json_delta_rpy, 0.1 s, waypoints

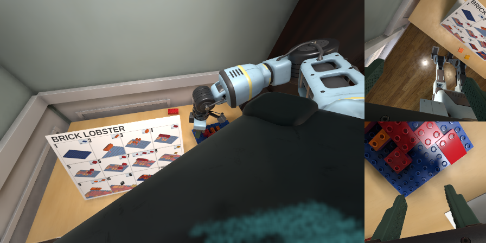R 376 -293 84, 0 0 -100, -73 68 -1, 53. L 371 332 633, 0 0 -100, 0 -100 0, 110. Base. Head -35 54. Camera 150 -42 611, 48 -34 -81, -58 -82 0

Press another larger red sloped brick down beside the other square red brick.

{"right": {"position": {"x": 59.9, "y": 10.6, "z": -7.9}, "rotation": {"roll": 0.0, "pitch": 0.0, "yaw": -17.8}}, "left": {"position": {"x": 0.0, "y": 0.8, "z": 0.9}, "rotation": {"roll": 0.0, "pitch": 0.1, "yaw": 0.0}}, "base": {"forward": 0.2, "left": 0.0, "turn_left": 0.0}, "head": {"pan": 0.2, "tilt": -0.1}}
